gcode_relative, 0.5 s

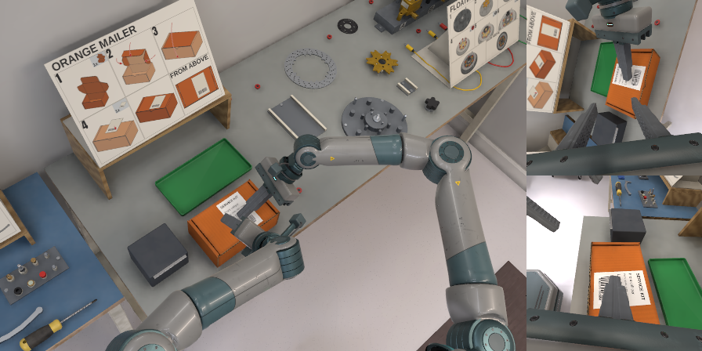R 685 -92 104, 11 66 -74, 99 -17 0, 0. L 621 -18 217, 66 -11 -74, -72 -38 -58, 70. Base. Camera 236 352 1360, 35 -38 -86, -63 -77 9

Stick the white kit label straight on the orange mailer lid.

T1 G91 G1 X-11.0 Y-0.4 Z-3.2
T2 G91 G1 X-0.1 Y0.0 Z0.0
